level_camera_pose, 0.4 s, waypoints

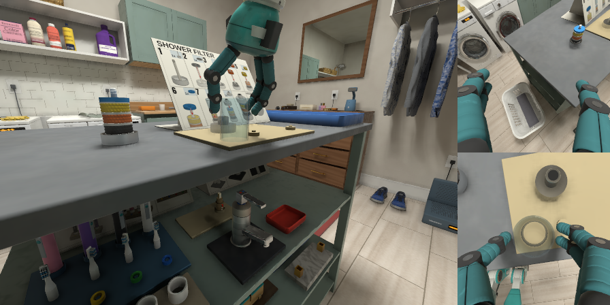R 13 1 345, -23 92 33, 83 0 56, 68, tips 0 -43 145, 12 42 147, -12 42 146. L -406 -181 4, -12 61 79, 98 21 -2, 126, tips 0 75 145, 12 -74 147, -12 -74 147. Base. Head -33 15. Camera 955, 0 26 97, 100 0 0
R503500336477592533583500556068t500500500i500500500m500500500 L398455251488561579598521498126t500500500i500500500m500500500 B500500500 E500500

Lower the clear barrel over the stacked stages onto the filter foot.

R503500336477591533583501557044t500513500i500487500m500487500 E501500
